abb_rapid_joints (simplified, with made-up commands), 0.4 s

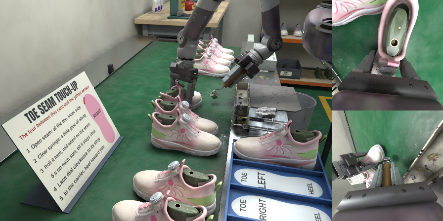R joints -6 34 83 75 -27 -58 -99, 383 -71 78, 59 44 -67, -52 -43 -74, 22. L joints -19 81 5 63 -18 34 -73, 528 69 40, 4 17 -99, 96 -29 -1, 68. Torso joints 848. Base. Camera 149 1017 512, 37 -81 -46, -91 -42 0
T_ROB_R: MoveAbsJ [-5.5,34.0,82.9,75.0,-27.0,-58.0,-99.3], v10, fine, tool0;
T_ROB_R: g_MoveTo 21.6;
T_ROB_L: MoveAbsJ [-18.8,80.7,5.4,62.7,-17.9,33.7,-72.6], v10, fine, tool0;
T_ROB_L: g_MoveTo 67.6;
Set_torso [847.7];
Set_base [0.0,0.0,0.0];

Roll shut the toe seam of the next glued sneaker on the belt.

T_ROB_R: MoveAbsJ [-8.2,39.2,80.4,69.4,-22.5,-55.9,-96.7], v80, fine, tool0;
T_ROB_R: g_MoveTo 12.2;
T_ROB_L: MoveAbsJ [-18.9,82.2,5.6,61.5,-18.6,32.7,-71.4], v20, fine, tool0;
T_ROB_L: g_MoveTo 57.8;
Set_torso [846.8];
Set_base [0.1,-0.1,0.0];
